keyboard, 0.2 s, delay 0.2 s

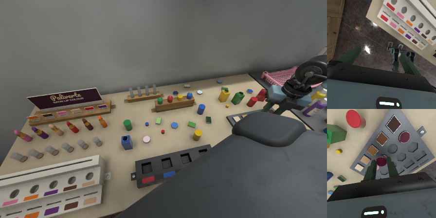R 437 411 319, -1 100 1, 92 1 -39, 29. L -422 283 -99, 0 100 0, 85 0 53, 110. Base. Head -32 50. Camera 1260, 0 77 64, 100 0 0

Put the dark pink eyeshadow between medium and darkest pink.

R> d7 f7 s1 e1 x3
